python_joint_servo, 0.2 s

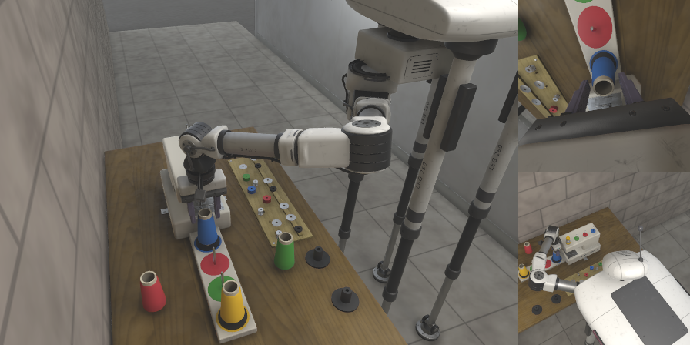R joints -60 103 97 106 79 80 -134, 726 64 118, 0 0 -100, 100 -1 0, 53. Torso joints 581. Base. Camera 846 795 775, -28 -76 -58, -94 34 0
arm.servo_j([-1.048, 1.795, 1.691, 1.848, 1.385, 1.391, -2.331])
arm.gripper.move(0.053)
torso.move(0.581)
base.move(0.000, 0.000, 0.000)

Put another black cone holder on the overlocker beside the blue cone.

arm.servo_j([-1.063, 1.822, 1.658, 1.853, 1.351, 1.414, -2.323])
